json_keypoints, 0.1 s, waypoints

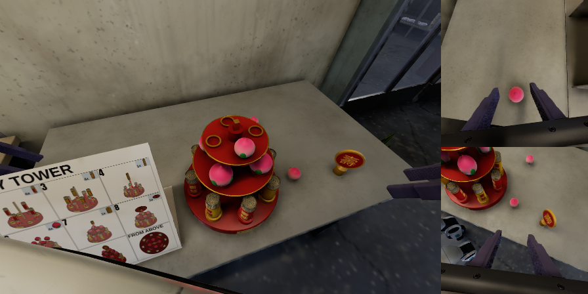R 387 -302 231, 31 32 -89, 71 -71 -1, 58. L 328 630 84, 32 -32 -89, -72 -70 0, 68. Base. Head 12 50. Camera 145 16 543, 63 13 -77, 21 -98 0
{"right": {"points": [349.5, -340.5, 338.4, 359.8, -274.3, 231.6, 414.7, -329.2, 231.0]}, "left": {"points": [290.6, 668.5, 191.4, 296.8, 598.9, 84.4, 360.1, 660.2, 84.4]}, "base": [0.0, 0.0, 0.000], "head": [0.209, 0.873]}

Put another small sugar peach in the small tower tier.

{"right": {"points": [348.3, -339.2, 338.2, 360.1, -273.7, 231.1, 414.7, -328.8, 231.4]}, "left": {"points": [290.7, 668.5, 181.4, 296.8, 598.9, 74.4, 360.2, 660.2, 74.4]}, "head": [0.203, 0.872]}
